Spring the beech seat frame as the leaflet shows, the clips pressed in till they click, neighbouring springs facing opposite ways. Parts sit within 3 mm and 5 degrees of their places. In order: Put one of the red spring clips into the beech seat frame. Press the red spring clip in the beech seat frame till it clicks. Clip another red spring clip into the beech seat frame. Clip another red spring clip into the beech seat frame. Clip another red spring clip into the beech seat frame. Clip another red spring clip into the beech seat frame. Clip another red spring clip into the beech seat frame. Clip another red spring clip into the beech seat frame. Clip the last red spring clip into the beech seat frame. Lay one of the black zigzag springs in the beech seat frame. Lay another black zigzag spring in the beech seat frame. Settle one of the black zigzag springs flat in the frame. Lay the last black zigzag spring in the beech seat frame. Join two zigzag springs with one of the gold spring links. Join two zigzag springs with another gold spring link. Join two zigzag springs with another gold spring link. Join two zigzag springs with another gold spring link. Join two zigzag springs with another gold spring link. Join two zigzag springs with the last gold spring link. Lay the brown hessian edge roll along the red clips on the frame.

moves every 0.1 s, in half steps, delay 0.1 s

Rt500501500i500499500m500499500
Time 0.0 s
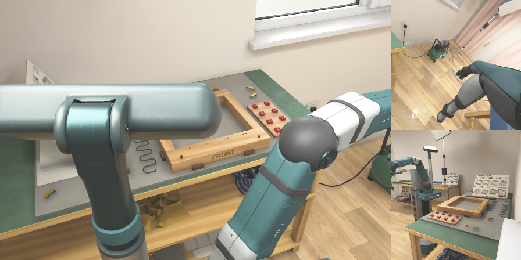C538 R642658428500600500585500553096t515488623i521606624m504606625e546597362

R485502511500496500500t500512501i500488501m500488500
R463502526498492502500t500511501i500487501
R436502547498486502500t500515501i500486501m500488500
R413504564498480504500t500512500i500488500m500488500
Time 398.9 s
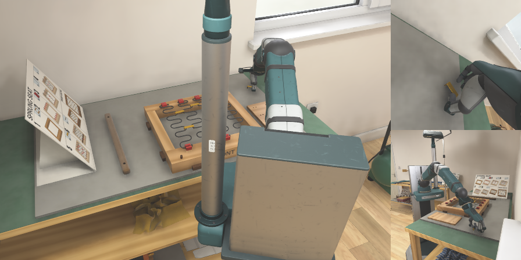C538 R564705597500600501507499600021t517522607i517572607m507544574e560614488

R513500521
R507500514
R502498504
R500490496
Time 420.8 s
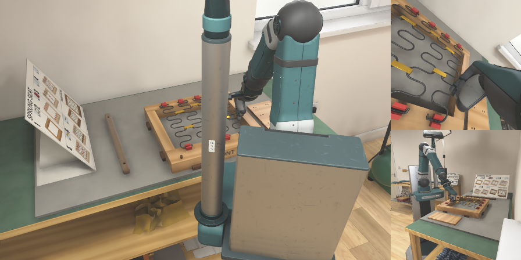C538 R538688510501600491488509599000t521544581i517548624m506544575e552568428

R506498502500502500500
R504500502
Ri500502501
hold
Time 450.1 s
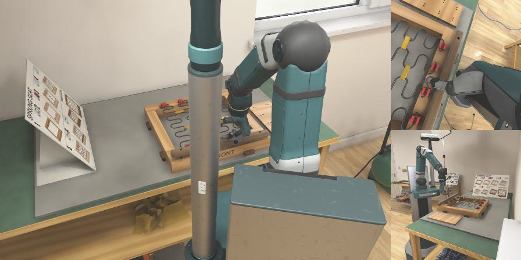C538 R521681468439579506579561500001t574523610i520538613m505540564e546567395

hold
R496524496
R492548494500498500500
R492558494
R496550496500498500500
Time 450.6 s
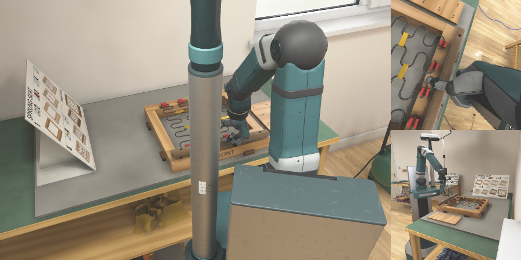C538 R520686468439579505579561501001t574523610i520538613m505540564e545567398

R500538496
R502530496
R502518496
R502508494
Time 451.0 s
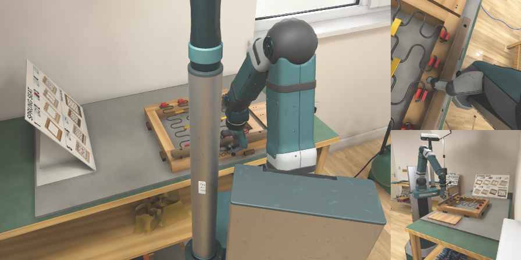C538 R519695467439579505579561501001t574523610i520538613m505540564e543569404

R502502494
R504500494t501500499
R504498494t500499500
R504500494t499499500
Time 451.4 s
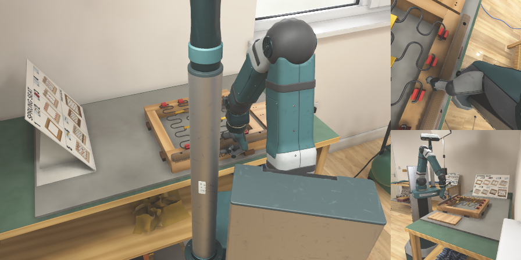C538 R520696466439579505579561501001t574523610i520538613m505540564e543569404

R502500496
R500500498t499499500
Rt501499499
Rt503499498
Rt505499496
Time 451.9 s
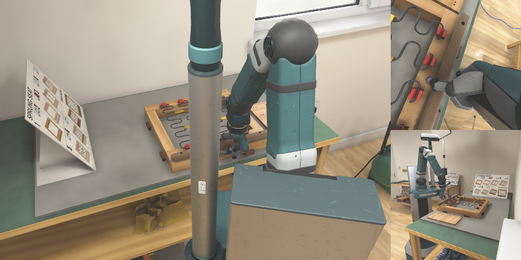C538 R520696465439579505579561501003t575521609i520538613m505540564e543569404

Rt501499499
Rt497498501
Rt495499503
R500496500
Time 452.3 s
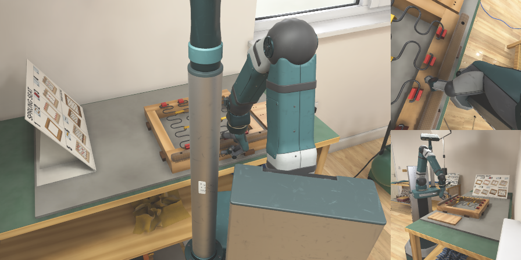C538 R520696465439579505579561501004t575520609i520538613m505540564e543569404

R500484502
R498468504
R498450504
R500438502
